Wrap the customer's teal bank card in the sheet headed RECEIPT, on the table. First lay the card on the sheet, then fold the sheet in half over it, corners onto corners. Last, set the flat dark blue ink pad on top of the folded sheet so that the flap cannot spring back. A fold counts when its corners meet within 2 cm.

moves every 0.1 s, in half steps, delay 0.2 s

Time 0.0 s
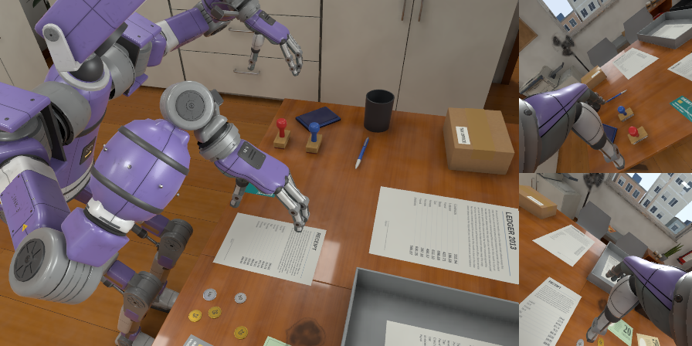C541 R493626372500600500595500468096t515488623i521606624m504606625r487607622e419616338 L498623491500600500405500532096t515512623i521394624m504394625r488393622e454614560

hold
R500502500 L500502500
Re496498499 Le495492504
R500502500e493492500 Le488484506
Re490488500 Le484476509
Re488486499 L500502500e480472511
Re486482500 Le480466511
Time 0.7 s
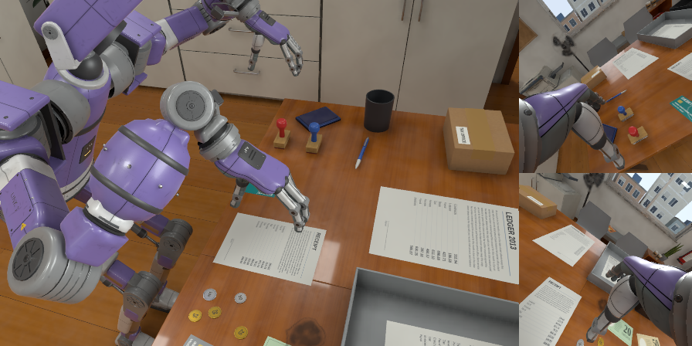C541 R493626372500600500595500468096t515488623i521606624m504606625r487607622e418615338 L498624491500600500405500532096t515512623i521394624m504394625r488393622e452611561

Re486480500 Le478464511
R500502500e486478500 Le478460511
Re486480500 Le480462511
Re486478500 Le482460509
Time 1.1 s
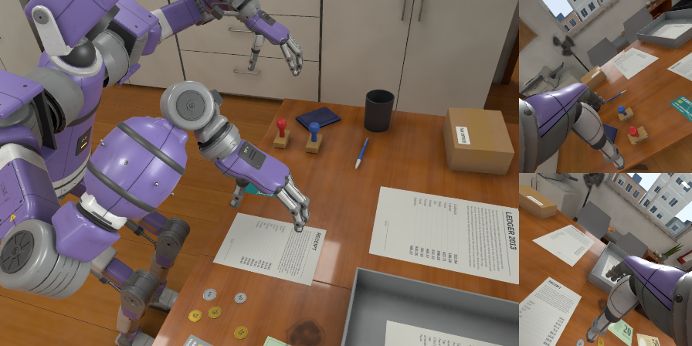C541 R493626372500600500595500468096t515488623i521606624m504606625r487607622e415610338 L498624491500600500405500532096t515512623i521394624m504394625r488393622e447603564

Re487480501 L500500500e485464507
R500500500e489482502 Le487468505
R500498500e490484500 Le489472505
Re493486500 L500500500e493478503
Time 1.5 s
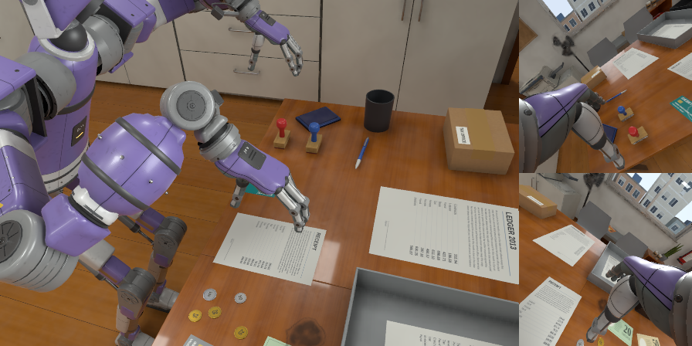C541 R493626372500600500595500468096t515488623i521606624m504606625r487607622e413606338 L498624491500600500405500532096t515512623i521394624m504394625r488393622e444596565

L500498500e497486501
hold
hold
hold
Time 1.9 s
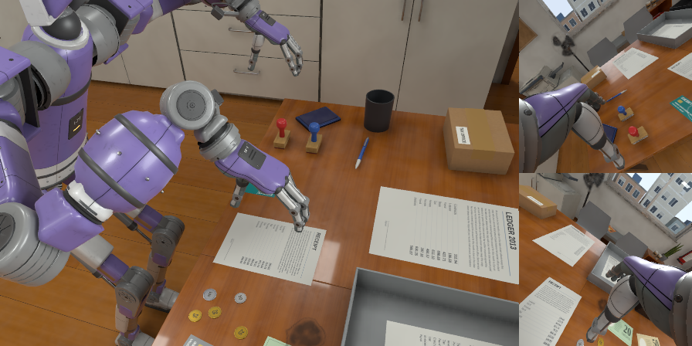C541 R493626371500600500595500468096t515488623i521606624m504606625r487607622e412604338 L498624491500600500405500532096t515512623i521394624m504394625r488393622e443592566

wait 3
Lr500504501
Li501500500m501500500r500524499
Li502500500m502500500r501558481
Li502500500r502559455
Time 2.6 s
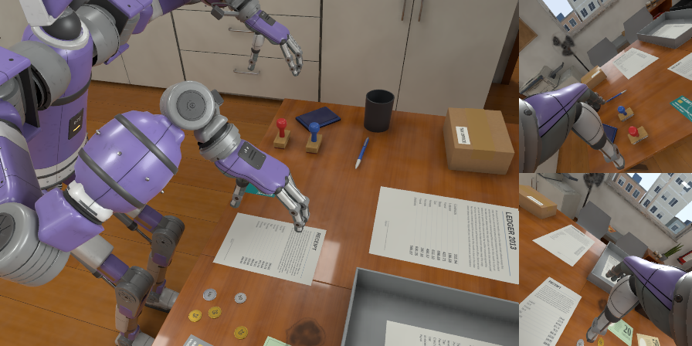C541 R493626372500600500595500468096t515488623i521606624m504606625r487607622e412604338 L498624491500600500405500532096t515512623i521394624m504394625r488396622e443592566

Lr503538450
hold
hold
Lr500500494
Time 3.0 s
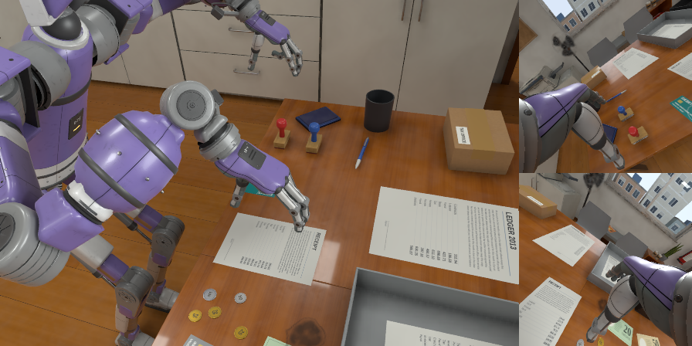C541 R493626372500600500595500468096t515488623i521606624m504606625r487607622e412604338 L498624491500600500405500532096t515512623i523394624m506394625r490460576e443593566

Lr500499496
Ri499500500m500490500r500497501
Ri497500500m500466493r500476499
Ri495500500m501445471r501442481
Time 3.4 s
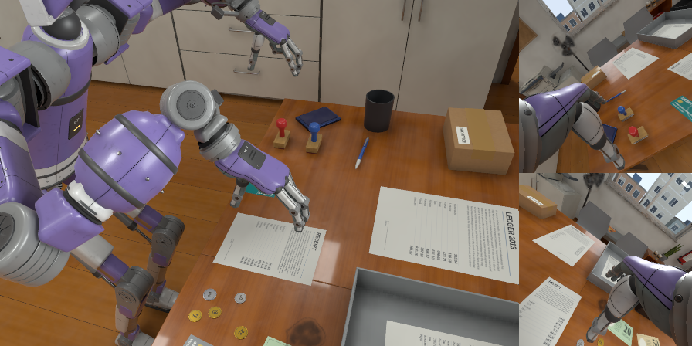C541 R493626372500600500595500468096t515488623i521606624m504606625r487607622e412604338 L498624491500600500405500532096t515512623i523394624m506394625r490460567e443593566

Ri495500500m502451457r502440455
Rm501473462r503462450
Rm501492480
Rm501497492r501499485
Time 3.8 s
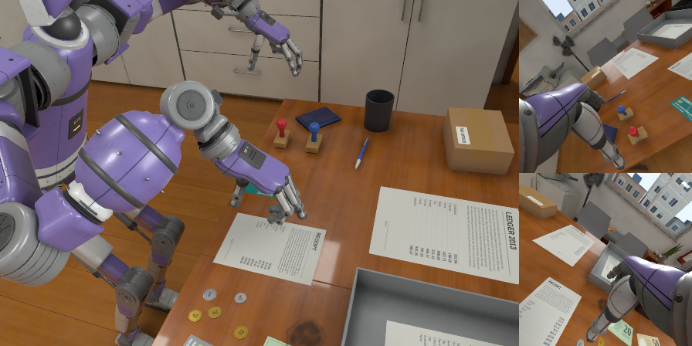C541 R493626372500600500595500468073t515488623i516605624m505547590r489543591e412604338 L498624491500600500405500532096t515512623i523394624m506394625r490460566e443593566

Rm501500494r500501494
hold
hold
hold
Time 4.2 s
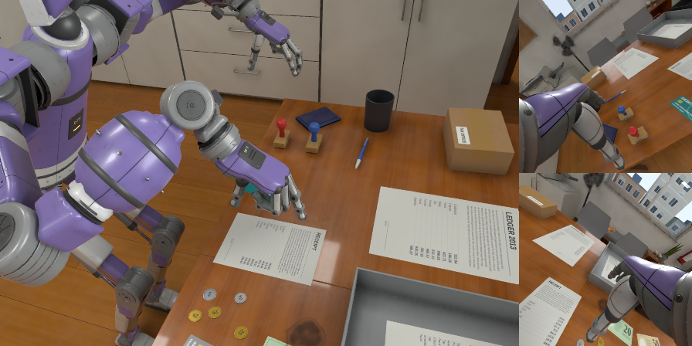C541 R493626372500600500595500468072t515488623i515605624m506543575r490540567e412604338 L498624491500600500405500532096t515512623i523394624m506394625r490460566e443593566

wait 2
R501500503503500499500
R500504510508500498500
R501508523516502499500e496500499
R502510536526504498500e494498498
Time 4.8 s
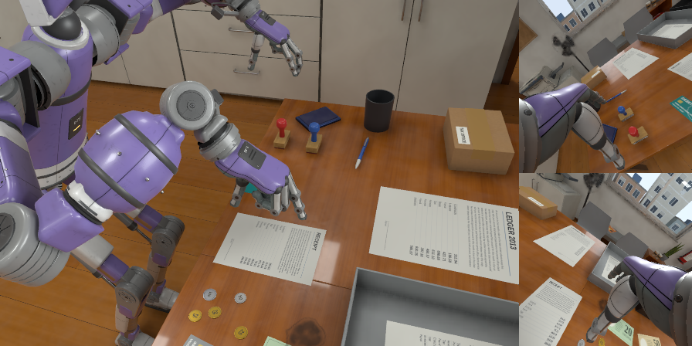C541 R493626373500600503595501468072t515488623i515605624m507544574r490540566e411605338 L498624491500600500405500532096t515512623i523394624m506394625r490460566e443592566

R500512549537508499500e492502497
R500514560549510500500e491508496
R498508569558512501500e489506495
R495502577567516505500e486508495
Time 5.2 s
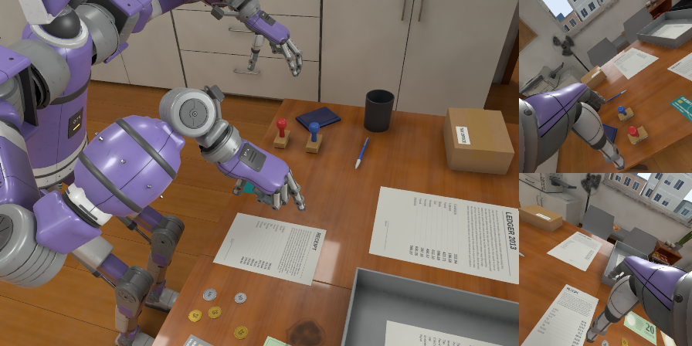C541 R494629384502596529593508464072t515488623i515605624m507544574r490540566e410605338 L498624491500600500405500532096t515512623i523394624m506394625r490460566e443592566

R491494584578522510500e486508495
R490484585585526517500e485510494
R490472581592530525500e483512496
R493458570601536533500e480510494
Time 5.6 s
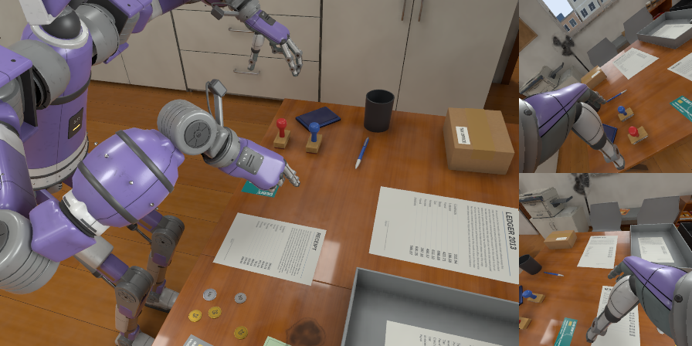C541 R492626403505567574586535462072t515488623i515605624m507544574r490540566e407607337 L498624491500600500405500532096t515512623i523394624m506394625r490460566e443592566

R497450557607540542500e477514494
R504444539613542551500e477514494
R513442516617544559500e476510493
R519444494623546568500e476510493
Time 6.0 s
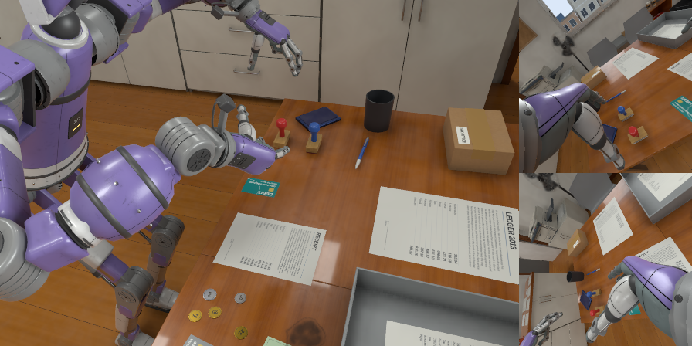C541 R493613417522500598560579487072t515488623i515605624m507544574r490540566e403609336 L498623491500600500405500532096t515512623i523394624m506394625r490460566e443592566

R523446477626544575500e476510493
R521448466629538577500e477506494
R517458458631534578500
R515476447630532580500
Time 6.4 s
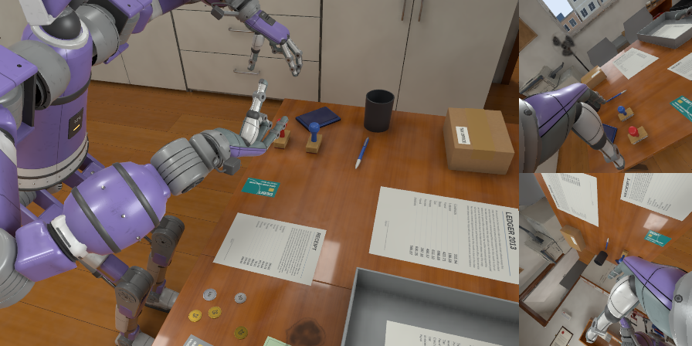C541 R499599411566447553520580556072t515488623i515605624m507544574r490540566e398611335 L498623491500600500405500532096t515512623i523394624m506394625r490460566e443592566

R511502442629532581500
R506530441624532581500e480498494
R500552444622534580500e480498494
R491568450613536576500e482498495
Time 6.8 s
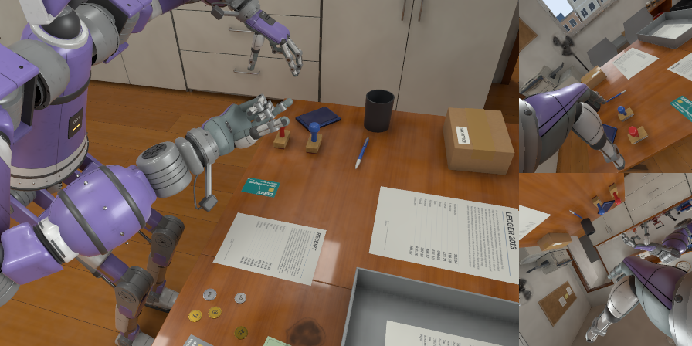C541 R502601396597478489513507599072t515488623i515605624m507544574r490540566e393610333 L498624491500600500405500532096t515512623i523394624m506394625r490460566e443592566

R479582456604538572500e482498495
R467590463597542567500e482496495
R458588473586542562500e483498496
R450586480578544559500e486496495
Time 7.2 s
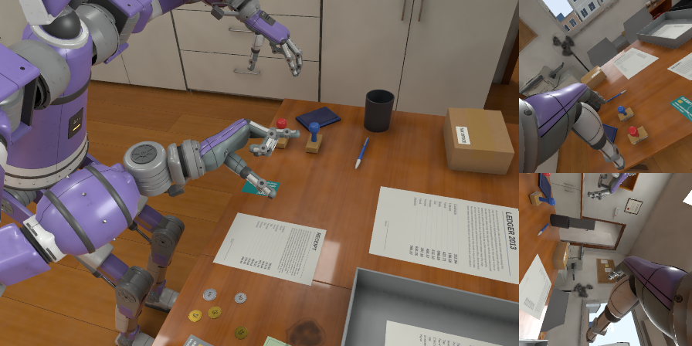C541 R498620386584546471551451571072t515488623i515605624m507544574r490540566e389610332 L498624491500600500405500532096t515512623i523394624m506394625r490460566e443592566

R445580484565542554500e488496496
R444568490553540546500e489496498
R446558494544536542500e492496497
R452548496534532535500e494498498
